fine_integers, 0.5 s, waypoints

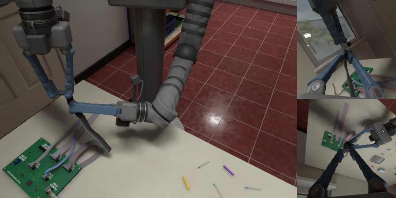R 592 -121 253, 17 1 -99, -22 97 -3, 21. L 590 -103 197, 32 -91 28, -64 -42 -64, 0. Camera 913 159 593, -69 -13 -71, -17 98 -1
59168,-12118,25342,-3363,29554,-119,2131,59046,-10261,19744,9300,-13919,21678,0

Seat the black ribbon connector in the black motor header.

59161,-12115,25445,-3372,29573,-97,1169,60319,-10014,20299,8040,-15059,22529,0
